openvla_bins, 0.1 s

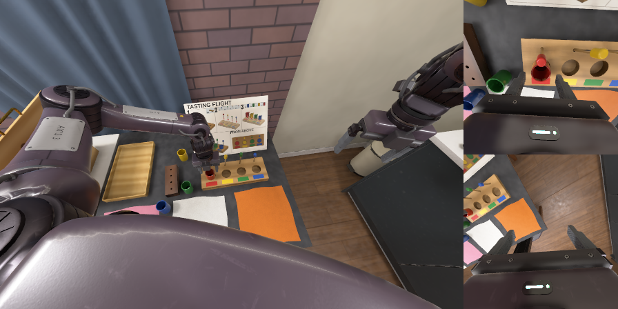R 352 -4 417, 0 55 83, 97 21 -14, 110. L -108 74 736, 0 55 83, 99 -9 6, 62. Base. Camera 752, 0 -55 -84

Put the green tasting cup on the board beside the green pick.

128 128 128 128 128 128 255 121 130 124 128 128 128 144 128 128 128
